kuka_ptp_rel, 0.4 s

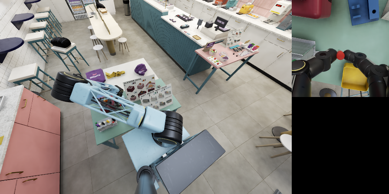R joints -45 69 -38 114 97 39 26, 611 152 166, 5 11 -99, -1 -99 -11, 8, tips 0 -17 175, 30 106 172, 0 14 177, -30 95 176. Torso joints 867. Base. Camera 0 168 1165, 47 -28 -84, -51 -86 0

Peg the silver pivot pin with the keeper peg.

PTP_REL {A1 -1.44, A2 -2.57, A3 0.83, A4 4.23, A5 4.00, A6 3.75, A7 -19.37}
GRIP(0.0)
